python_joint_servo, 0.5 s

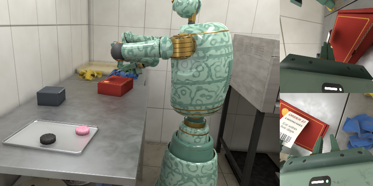R joints 90 33 -77 89 110 -99 40, 583 -137 141, 19 18 -97, 70 -71 0, 24. L joints 91 4 -106 114 69 -141 77, 498 -18 152, 92 7 -38, -38 -2 -93, 0. Torso joints 289. Base. Camera -152 1270 445, 36 -89 -30, -92 -39 5
right.servo_j([1.569, 0.579, -1.346, 1.547, 1.916, -1.735, 0.697])
right.gripper.move(0.024)
left.servo_j([1.594, 0.073, -1.855, 1.992, 1.208, -2.464, 1.339])
left.gripper.move(0.000)
torso.move(0.289)
base.move(0.000, 0.000, 0.000)

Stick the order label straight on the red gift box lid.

right.servo_j([1.579, 0.435, -1.385, 1.520, 1.874, -1.722, 0.813])
left.servo_j([1.542, 0.056, -1.908, 1.952, 1.135, -2.434, 1.352])
